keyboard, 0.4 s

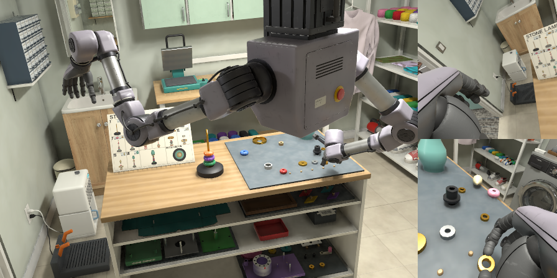R 472 844 1528, -28 93 23, 73 5 68, 9, tips 15 28 109, 22 60 110, 5 44 67, -12 41 60, -27 39 54. L -455 367 1257, 0 100 0, 64 0 -77, 96, tips 15 12 123, 26 -105 124, 5 -106 125, -16 -106 122, -40 -102 103. Base. Camera 901, -3 41 91, 100 8 0

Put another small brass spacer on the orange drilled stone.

R> a104 r39 w20 q22 x9
